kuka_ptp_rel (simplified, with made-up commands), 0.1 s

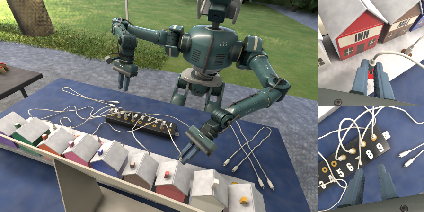R joints 120 67 -112 107 92 -86 58, 465 -355 173, 20 -8 -98, -34 -94 1, 24. L joints 83 16 -95 64 73 -30 17, 691 -12 79, 61 -49 -62, -63 -77 -1, 11. Torso joints 260. Base. Camera 1067 -26 597, -77 -19 -62, -29 96 7

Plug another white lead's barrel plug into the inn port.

L: PTP_REL {A1 -0.02, A2 -0.02, A3 0.01, A4 -0.06, A5 0.06, A6 0.00, A7 -0.08}
L: GRIP(0.0)
